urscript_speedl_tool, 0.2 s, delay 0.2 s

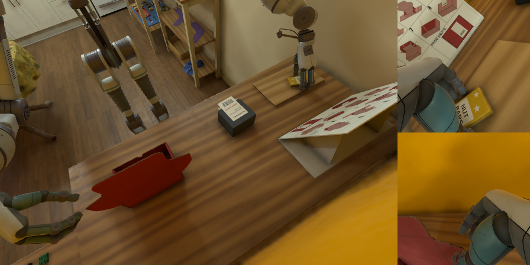R -393 470 74, 63 70 33, 46 1 -89, 34, tips 21 31 153, 30 85 154, 5 85 155. L 414 656 666, 15 99 1, -8 1 100, 74, tips 21 -11 154, 30 -105 155, 5 -105 154. Base. Camera 688, -10 85 52, 99 11 0

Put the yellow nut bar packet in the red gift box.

speedl(in_tool([0.000, 0.000, 0.000, 0.00, 0.00, 0.00]), a=5) # right
rq_move(183) # right
set_thumb([0.000, 0.000, 0.000]) # right
set_index([0.000, 0.000, 0.000]) # right
set_middle([0.000, 0.000, 0.000]) # right
speedl(in_tool([0.001, 0.000, 0.002, 0.00, 0.00, 0.00]), a=5) # left
rq_move(106) # left
set_thumb([0.001, -0.013, 0.000]) # left
set_index([0.000, 0.018, 0.000]) # left
set_middle([0.000, 0.018, 0.000]) # left
set_base([0.000, 0.000, 0.00])
